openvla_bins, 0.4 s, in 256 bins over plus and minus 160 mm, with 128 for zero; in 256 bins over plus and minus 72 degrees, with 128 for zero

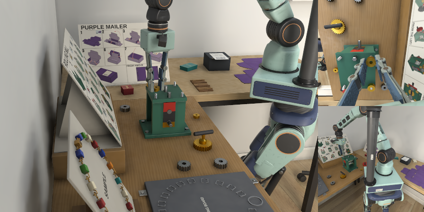R -10 -72 1233, -3 91 41, -90 16 -42, 24. Base. Camera 633, 3 -91 -41

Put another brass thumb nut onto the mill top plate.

128 137 132 127 128 128 2 128 128 128
